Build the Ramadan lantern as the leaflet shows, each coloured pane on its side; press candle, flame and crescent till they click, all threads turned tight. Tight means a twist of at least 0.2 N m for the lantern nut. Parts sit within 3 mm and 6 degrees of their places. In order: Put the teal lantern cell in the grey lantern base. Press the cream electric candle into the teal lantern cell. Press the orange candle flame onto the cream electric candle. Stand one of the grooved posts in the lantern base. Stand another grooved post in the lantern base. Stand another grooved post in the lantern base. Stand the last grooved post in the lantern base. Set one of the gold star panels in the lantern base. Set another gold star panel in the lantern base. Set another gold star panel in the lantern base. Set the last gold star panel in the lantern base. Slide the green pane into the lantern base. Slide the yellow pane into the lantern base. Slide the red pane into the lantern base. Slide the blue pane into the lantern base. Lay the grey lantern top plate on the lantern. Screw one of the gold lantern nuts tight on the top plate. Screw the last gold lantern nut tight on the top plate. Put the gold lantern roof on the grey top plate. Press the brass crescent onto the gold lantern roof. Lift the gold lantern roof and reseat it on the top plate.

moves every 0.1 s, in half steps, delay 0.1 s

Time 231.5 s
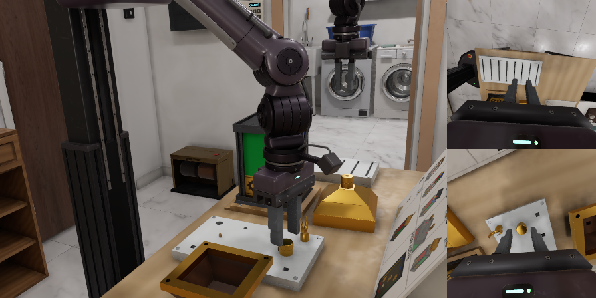C517 R523592403500600500432500427040e469471412 L579546514500600500588500453018e544436568

R498506501
hold
R496496500500500500460
R496496500
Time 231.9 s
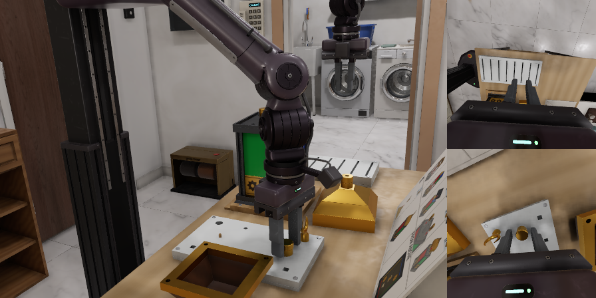C517 R524595403500600500432500427040e469472413 L578546514500600500588500453018e544436568

hold
hold
hold
hold
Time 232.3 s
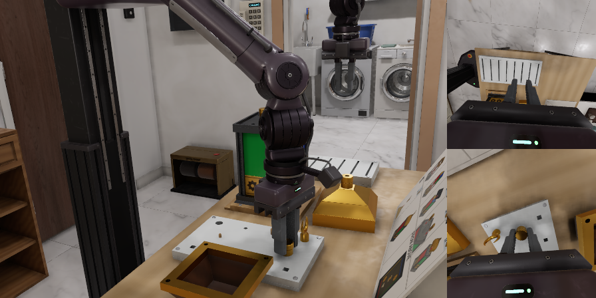C517 R523594403500600500432500427024e469472413 L579546514500600500588500453018e544436568

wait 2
R496480502500496500500
R496460502500490500500
R496436500500482500500
R494416501500476500500
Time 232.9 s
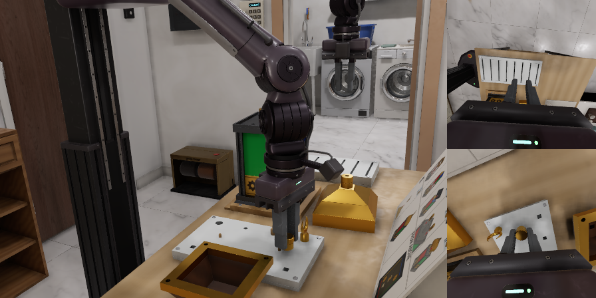C517 R524589403500600500436500423024e468465407 L579546514500600500588500453018e544436568

R496402500500470500500
R496400502500466500500
R497404503500464500500
R497410508501462502500
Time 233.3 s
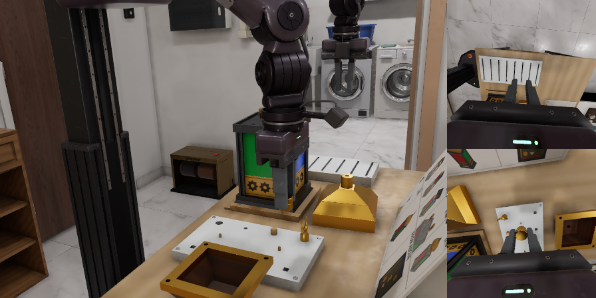C517 R523568403501600499456500410024e464449398 L578546514500600500588500453018e544436568

R498420514501462502500
R500430520500464500500
R501442526500464500500
R501452532501464502500e514462511
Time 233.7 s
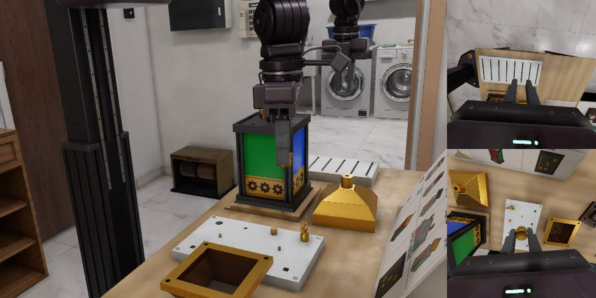C517 R524551407501600500483500401024e462438397 L578546514500600500588500453018e544436568

R501462537501464502500
R503468540500464500500
R501474546500464500500
R502478548500464500500e514500511
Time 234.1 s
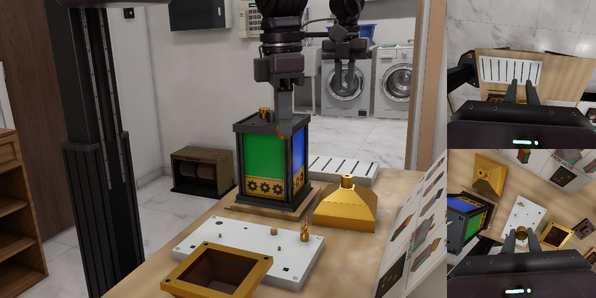C517 R525544414500600500507500400024e464432398 L578546514500600500588500453018e544436567

R503484549502464499500e514506511
R503490551502464499500
R505492555500464500500
R504494557500464500500
